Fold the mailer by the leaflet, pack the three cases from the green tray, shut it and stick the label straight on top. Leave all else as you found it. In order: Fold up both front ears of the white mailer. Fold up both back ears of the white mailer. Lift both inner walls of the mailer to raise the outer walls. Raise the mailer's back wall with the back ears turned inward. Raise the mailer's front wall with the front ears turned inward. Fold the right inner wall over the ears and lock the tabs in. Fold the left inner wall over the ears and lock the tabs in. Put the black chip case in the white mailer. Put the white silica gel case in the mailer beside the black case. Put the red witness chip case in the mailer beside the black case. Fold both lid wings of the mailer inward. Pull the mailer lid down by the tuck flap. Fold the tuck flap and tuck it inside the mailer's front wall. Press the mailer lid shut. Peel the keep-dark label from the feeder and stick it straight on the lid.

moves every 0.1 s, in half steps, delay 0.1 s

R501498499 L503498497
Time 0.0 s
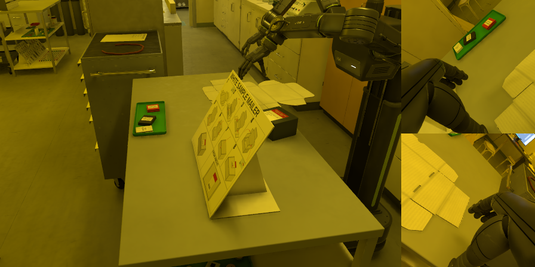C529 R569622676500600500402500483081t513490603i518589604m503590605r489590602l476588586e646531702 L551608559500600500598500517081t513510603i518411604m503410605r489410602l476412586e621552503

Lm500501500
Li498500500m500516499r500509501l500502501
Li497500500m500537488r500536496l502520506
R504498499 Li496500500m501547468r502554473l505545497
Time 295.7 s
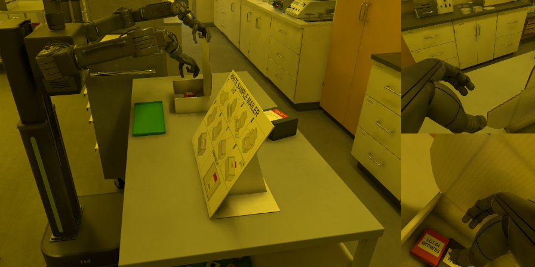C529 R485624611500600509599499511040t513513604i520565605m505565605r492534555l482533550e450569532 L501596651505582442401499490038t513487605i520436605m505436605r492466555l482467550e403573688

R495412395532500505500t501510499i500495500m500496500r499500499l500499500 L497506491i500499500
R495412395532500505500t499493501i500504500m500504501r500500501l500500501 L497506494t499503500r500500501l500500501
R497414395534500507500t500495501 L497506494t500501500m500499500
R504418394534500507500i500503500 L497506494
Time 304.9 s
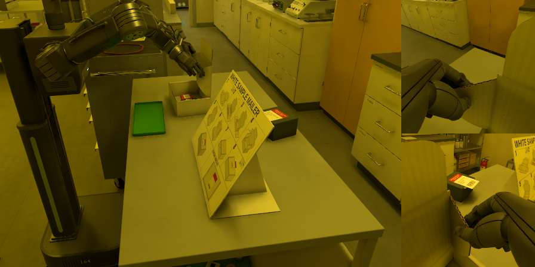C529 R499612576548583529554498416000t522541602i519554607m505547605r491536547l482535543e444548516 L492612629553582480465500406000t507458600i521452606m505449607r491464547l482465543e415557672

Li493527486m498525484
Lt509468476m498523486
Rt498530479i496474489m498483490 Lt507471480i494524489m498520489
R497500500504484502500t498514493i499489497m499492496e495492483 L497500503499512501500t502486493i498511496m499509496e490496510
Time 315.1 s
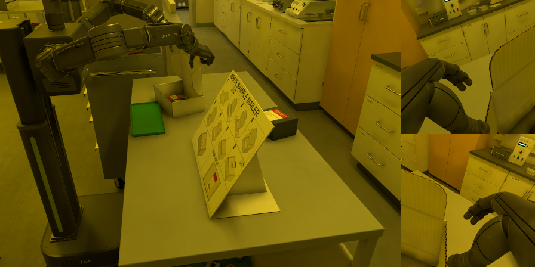C529 R499599568492589544594492533056t512505604i520574605m505574606r492534556l482533550e435555480 L475600632518590459403509478056t513495605i520426605m505426605r492466556l482467550e385558693

R485494490508548503500 L479498504489454497500
R485496490510548505500 L479498504489454497500
R488496490510548505500 L479500504489456497500
R488496490511548503500 L479500504490456498500
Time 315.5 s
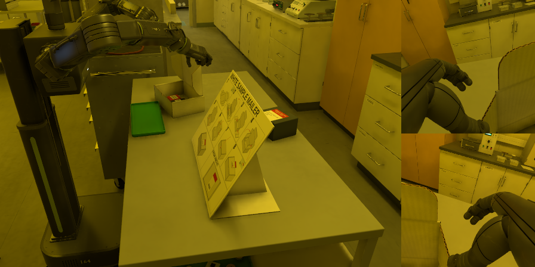C529 R497598566504586550600492505056t512505604i520574605m505574606r492534556l482533550e431549480 L472600633530587460413508451056t513495605i520426605m505426605r492466556l482467550e384558694

R488496490510548502500 L479500501489456500500e516482488
R485496490510548502500 L479498501489456500500e516472482
R485496490508546503500 L479498504489456497500e519472479
R486496491510546505500 L479498504489456497500
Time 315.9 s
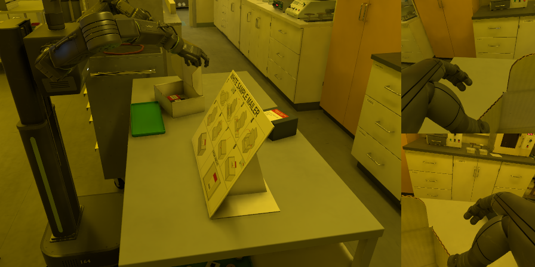C529 R496598564518583552597495476056t512505604i520574605m505574606r492534556l482533550e431548480 L469600634542584464429505429056t513495605i520426605m505426605r492466556l482467550e386556692

R489496494508536503500 L483498502493464498500
R493498496504522502500
R496498498 L496500498
L497500500500498500500
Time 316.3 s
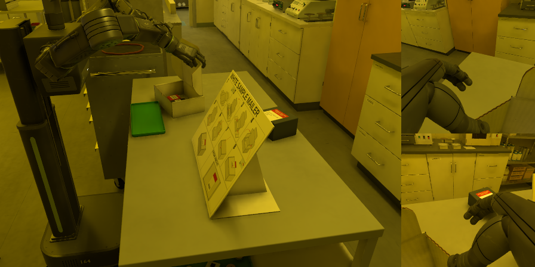C529 R495597563528581551589498454056t512505604i520574605m505574606r492534556l482533550e432547483 L466599635550581470446502416056t513495605i520426605m505426605r492466556l482467550e389553689

hold
Rt501501500 Lt500501500i500502500m500501500
R495508510501502499500t501507500i500495500m500494500 L495510494500498500500t500495500i500507500m500506500e509492492
R494522528501506499500t500511500i500489500m500488500 L489526486500492497500t500489499i500511500m500512500e520482481
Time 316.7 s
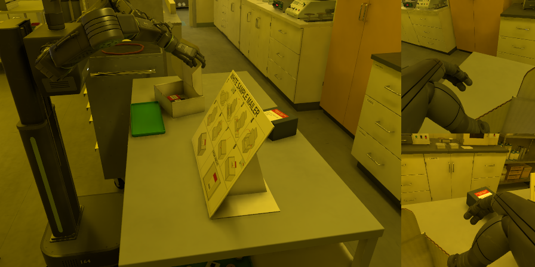C529 R494597563528581551588498453055t512506604i520573605m505574606r492534556l482533550e432546483 L466600635550581470447502415056t513495605i520427605m505426605r492466556l482467550e389553689

R497536538503508497500t500507500i500497500m500497499r500500499 L492538483502490496500i500506500m500510500e532482473
R503542538501508499500t501521496i499490499m500490497r500500498l500500498 L500542483t500496500i500505500m500505500e539492474
R509542533t500502500i500497500m500496500r500501500l501500500 L513540485t500497500m500502500e540500476
R510540529t501508499i500493499m500493499r500501500l500500499 L519536485t500496500i500503500m500503500r500500499e539508480
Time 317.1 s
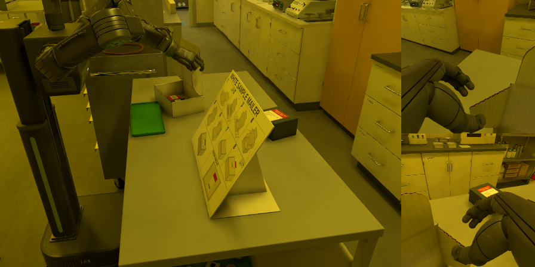C529 R495603569531580550586498450029t513522603i519564605m505564604r492534555l482533549e436548489 L466606632553580473451503413037t513486604i520436605m505437605r492466556l482467550e394551686

R509532521t500493501i501500500m500500501r500500501l500500501 L514528489t501481496i499509498m500510497r500500498l501500498
Rt500495501 L507516493t500497500i500502500m500502500r500500499l501500500
R500506503 Lt500504501i500498501m500497501r500500501
Lr500500501l500500501
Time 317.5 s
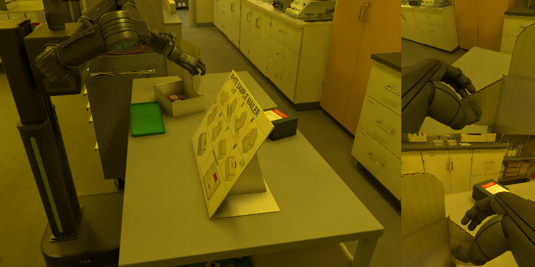C529 R497608573531580550586498449031t513518604i520562605m505562605r492534556l482533550e440550494 L469611631553580473451503413022t513476603i520441604m505442604r492466555l482467549e399552683

hold
Rt500501500 Lt500499500i500501500m500501500
Rt500506500i500496500m500495500 Lt500493500i500506500m500506500
hold
Rt500505500i500495500m500495500 Li500506500m500505500
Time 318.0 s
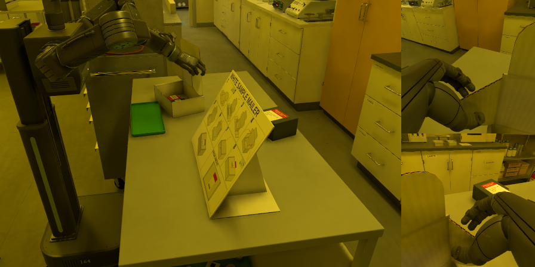C529 R497609573532580550586498449028t513519605i520560605m505560605r492534556l482533550e440550494 L469611631553580473451503413026t513480605i520441606m505441606r492466556l482467550e399552683

Rt500505500i500495500m500495500 Lt500495500i500506500m500506500
Rt500504500i500496500m500495500 Li500506500m500506500
Rt500504500i500495500m500495500 Lt500495500i500506500m500506500
Rt500505500i500495500m500495500 Lt500495500i500507500m500506500
